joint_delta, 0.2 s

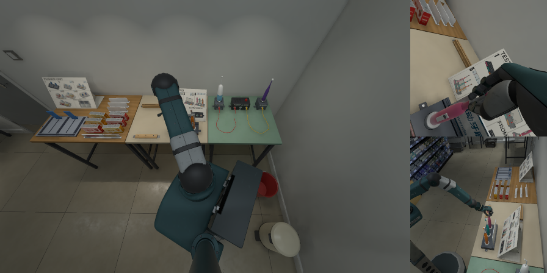R joints 42 63 87 -10 -6, 554 -430 236, 1 -9 -100, 79 -61 6, 1, tips 15 37 123, 24 53 125, 5 54 125. Torso joints 937. Base. Head -64 57. Camera -31 112 1055, 24 -48 -84, -90 -44 0

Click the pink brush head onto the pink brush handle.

R501514492498500499t501515495i498492497m500492497 B500500500
